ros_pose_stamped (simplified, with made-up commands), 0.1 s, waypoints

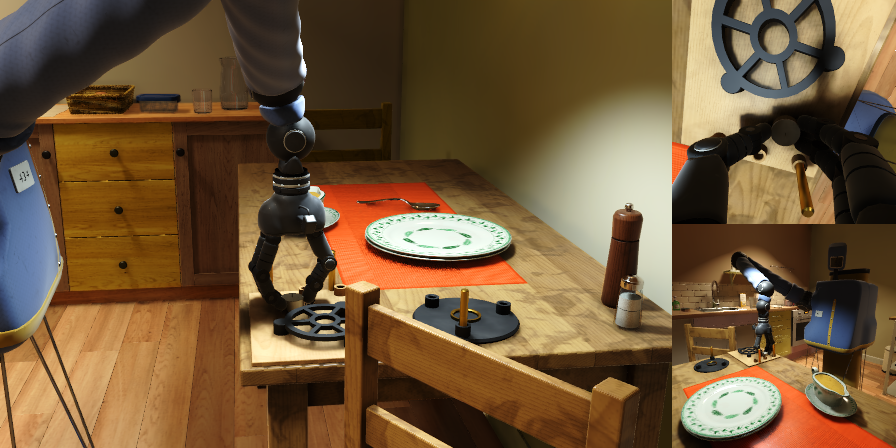R 578 -132 781, 0 0 -100, -98 -18 0, 30, tips 0 -27 177, 15 26 178, -15 25 178. Base. Camera 430 -1298 1254, 18 94 -29, 98 -18 1
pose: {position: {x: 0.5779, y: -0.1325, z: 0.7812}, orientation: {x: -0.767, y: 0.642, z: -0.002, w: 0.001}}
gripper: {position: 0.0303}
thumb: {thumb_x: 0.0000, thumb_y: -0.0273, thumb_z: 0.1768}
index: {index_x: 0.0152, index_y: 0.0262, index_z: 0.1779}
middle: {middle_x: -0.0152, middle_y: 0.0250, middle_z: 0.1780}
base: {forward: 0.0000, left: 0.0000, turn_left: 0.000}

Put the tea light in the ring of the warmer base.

pose: {position: {x: 0.5787, y: -0.1330, z: 0.7994}, orientation: {x: -0.767, y: 0.642, z: -0.004, w: 0.004}}
gripper: {position: 0.0153}
thumb: {thumb_x: 0.0000, thumb_y: -0.0222, thumb_z: 0.1755}
index: {index_x: 0.0152, index_y: 0.0223, index_z: 0.1766}
middle: {middle_x: -0.0152, middle_y: 0.0218, middle_z: 0.1772}
base: {forward: -0.0001, left: -0.0004, turn_left: 0.000}
